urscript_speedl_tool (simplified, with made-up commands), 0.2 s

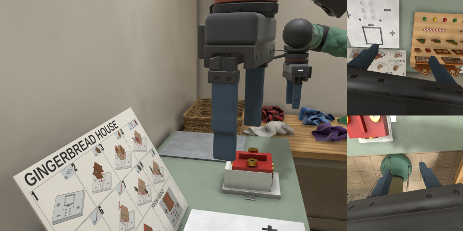R 367 221 985, 0 100 0, 8 0 100, 60. L 72 106 340, 0 100 0, -43 0 -90, 110. Base. Camera 453, 0 25 97, 100 2 0

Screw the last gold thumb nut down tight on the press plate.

right: speedl(in_tool([-0.003, 0.003, -0.004, 0.00, 0.00, 0.00]), a=5)
right: rq_move(115)
left: speedl(in_tool([-0.003, 0.003, 0.003, 0.00, 0.00, 0.00]), a=5)
left: rq_move(0)
set_base([0.000, 0.000, 0.00])
